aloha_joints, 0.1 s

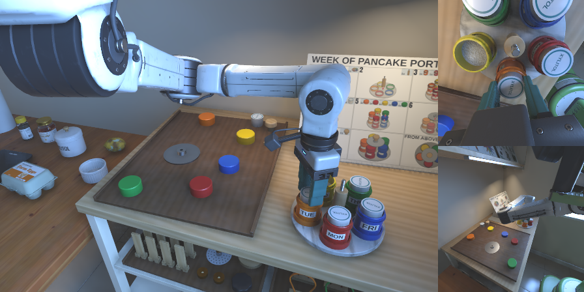R joints -12 65 93 113 -65 -97 -40, 581 -284 86, 0 0 -100, -86 -50 0, 43. Torso joints 506. Base. Camera 51 -287 531, 79 31 -54, 33 -94 -5
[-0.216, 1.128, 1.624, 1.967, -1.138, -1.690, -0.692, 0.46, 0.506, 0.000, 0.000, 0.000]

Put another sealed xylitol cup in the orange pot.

[-0.216, 1.128, 1.625, 1.966, -1.138, -1.689, -0.692, 0.60, 0.506, 0.000, 0.000, 0.000]
